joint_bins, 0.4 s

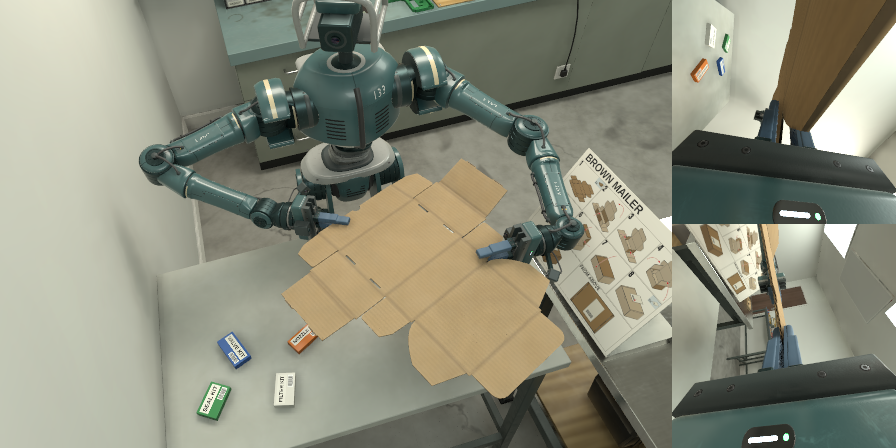R joints 83 78 -103 132 -111 -20 -87, 420 -121 341, 52 85 10, -10 -5 99, 3. L joints 79 37 -84 51 -2 74 -4, 606 139 338, 3 -100 3, 6 4 100, 17. Torso joints 459. Base. Camera 1217 -277 1284, -64 11 -76, 25 96 -8

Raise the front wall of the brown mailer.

128 128 128 128 128 128 128 0 128 127 128 128 128 128 128 0 128 128 128 128
